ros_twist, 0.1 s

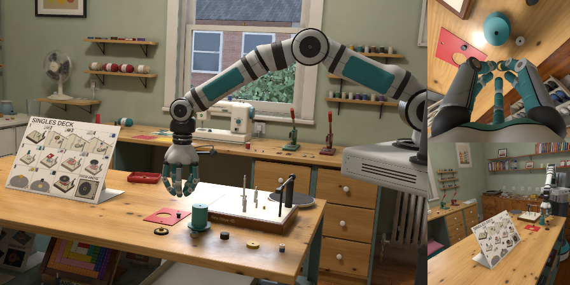R 579 435 129, 0 -1 -100, -17 99 -1, 23, tips 0 -20 147, 18 -6 146, 12 16 147, -11 16 147, -19 -6 146. Base. Camera -572 1287 538, 75 -64 -17, -64 -77 5

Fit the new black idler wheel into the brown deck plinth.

twist: {linear: {x: 0.034, y: 0.171, z: -0.082}, angular: {x: 0.00, y: 0.00, z: 0.00}}
gripper: {position: 0.023}
thumb: {thumb_x: 0.000, thumb_y: 0.000, thumb_z: 0.000}
index: {index_x: 0.000, index_y: 0.000, index_z: 0.000}
middle: {middle_x: 0.000, middle_y: 0.000, middle_z: 0.000}
ring: {ring_x: 0.000, ring_y: 0.000, ring_z: 0.000}
little: {little_x: 0.000, little_y: 0.000, little_z: 0.000}
cmd_vel: {linear: {x: 0.000, y: 0.000}, angular: {z: 0.00}}
